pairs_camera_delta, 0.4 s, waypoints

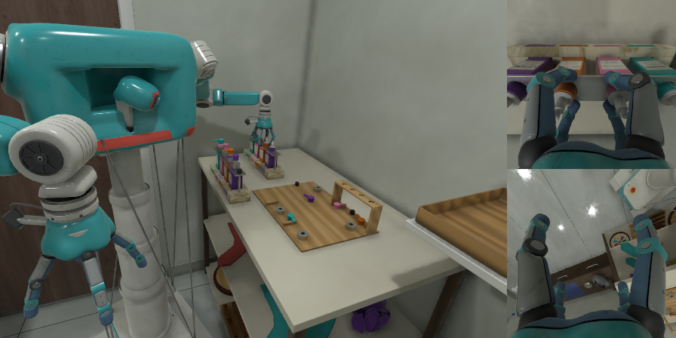R -241 170 409, -4 92 40, 75 -23 61, 126, tips 0 -73 123, 72 0 123, 0 72 123, -72 0 123. L 48 -134 1361, -4 92 40, -92 -19 35, 51, tips 0 31 122, 34 0 123, 0 -34 123, -34 0 123. Base. Camera 542, 4 -92 -40

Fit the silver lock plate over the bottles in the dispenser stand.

R: position x=+0 y=+0 z=+0 thumb thumb_x=+0 thumb_y=+0 thumb_z=+0 index index_x=+0 index_y=+0 index_z=+0 middle middle_x=+0 middle_y=+0 middle_z=+0 ring ring_x=+0 ring_y=+0 ring_z=+0 | L: position x=+0 y=+0 z=+0 rotation rx=-0.2 ry=-0.4 rz=-0.3 grip=+19 thumb thumb_x=+0 thumb_y=+11 thumb_z=+1 index index_x=+9 index_y=+0 index_z=+1 middle middle_x=+0 middle_y=-8 middle_z=+0 ring ring_x=-8 ring_y=+0 ring_z=+0 | base forward=+0 left=+0 turn_left=+0.1
